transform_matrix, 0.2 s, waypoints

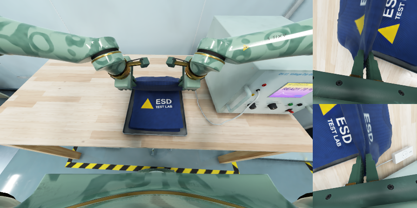R 492 -111 202, 46 12 -88, 89 -2 46, 7. L 493 103 201, 44 -12 -89, -89 1 -45, 7. Base. Head 0 56. Camera 149 0 534, 57 0 -82, 0 -100 0
right matrix: -0.031 0.890 0.456 0.492 0.993 -0.025 0.115 -0.111 0.114 0.456 -0.883 0.202; gripper: 0.007
left matrix: -0.068 -0.893 0.444 0.493 -0.992 0.015 -0.123 0.103 0.103 -0.449 -0.888 0.201; gripper: 0.007
base: 0.000 0.000 0.000
head: 0.001 0.969

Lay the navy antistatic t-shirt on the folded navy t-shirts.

right matrix: -0.029 0.894 0.447 0.475 0.993 -0.026 0.115 -0.111 0.115 0.448 -0.887 0.185; gripper: 0.006
left matrix: -0.069 -0.899 0.433 0.476 -0.992 0.016 -0.124 0.104 0.105 -0.438 -0.893 0.185; gripper: 0.006
